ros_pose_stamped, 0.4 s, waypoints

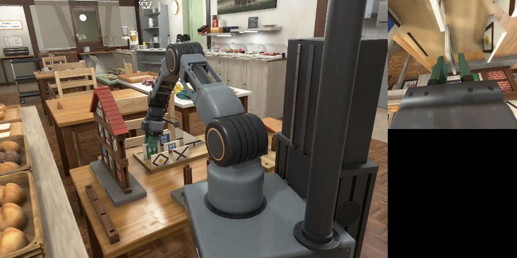R 259 -511 86, 24 10 -97, -37 93 0, 26. Base. Camera 258 578 521, -16 -93 -33, -98 18 -4
pose: {position: {x: 0.2593, y: -0.5112, z: 0.0858}, orientation: {x: -0.187, y: 0.974, z: 0.026, w: 0.127}}
gripper: {position: 0.0263}
base: {forward: 0.0000, left: 0.0000, turn_left: 0.000}

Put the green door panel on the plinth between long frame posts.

pose: {position: {x: 0.2592, y: -0.5112, z: 0.0747}, orientation: {x: -0.190, y: 0.973, z: 0.026, w: 0.127}}
gripper: {position: 0.0019}
base: {forward: -0.0001, left: 0.0000, turn_left: 0.001}
